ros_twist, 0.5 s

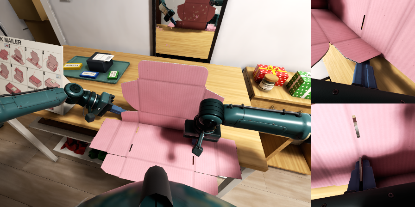R 403 -152 816, 16 -3 -99, 18 98 0, 3. L 528 138 842, 11 -78 -62, 13 63 -77, 0. Base. Head 0 45. Camera 108 0 1314, 71 0 -70, 0 -100 0

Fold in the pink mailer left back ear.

right_twist: {linear: {x: 0.000, y: 0.000, z: 0.000}, angular: {x: 0.00, y: 0.00, z: 0.00}}
right_gripper: {position: 0.000}
left_twist: {linear: {x: -0.104, y: -0.027, z: 0.010}, angular: {x: 0.28, y: -0.22, z: 0.14}}
left_gripper: {position: 0.000}
cmd_vel: {linear: {x: 0.000, y: 0.000}, angular: {z: 0.000}}
head: {pan: 0.00, tilt: 0.00}
